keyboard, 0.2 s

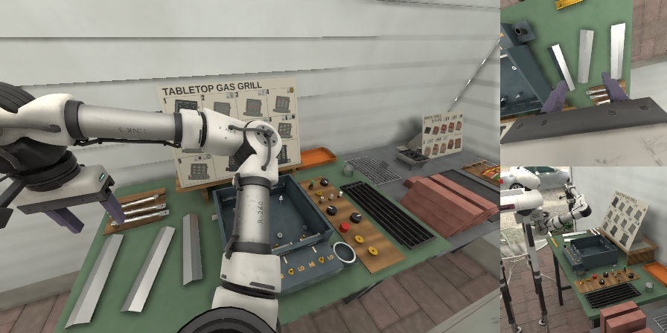R -309 297 199, 0 100 0, -96 0 -28, 66. Base. Head -19 38. Camera 1442, 0 62 79, 100 0 0

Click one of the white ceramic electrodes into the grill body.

> d46 f10 w21 e3 x40
